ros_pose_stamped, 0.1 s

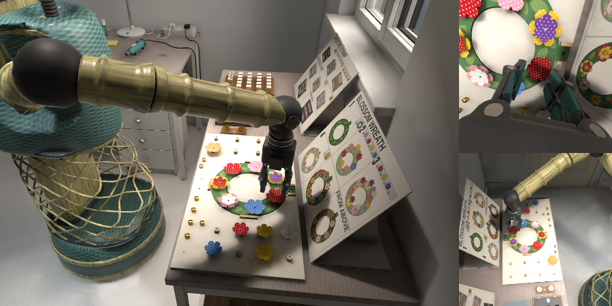R 838 -272 74, 0 0 -100, 100 -6 0, 46. Camera 856 -939 694, -17 77 -61, 98 22 0
pose: {position: {x: 0.8379, y: -0.2723, z: 0.0738}, orientation: {x: -0.729, y: -0.685, z: 0.000, w: 0.003}}
gripper: {position: 0.0459}

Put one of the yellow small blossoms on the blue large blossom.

pose: {position: {x: 0.8384, y: -0.3235, z: 0.0743}, orientation: {x: -0.758, y: -0.652, z: 0.003, w: 0.001}}
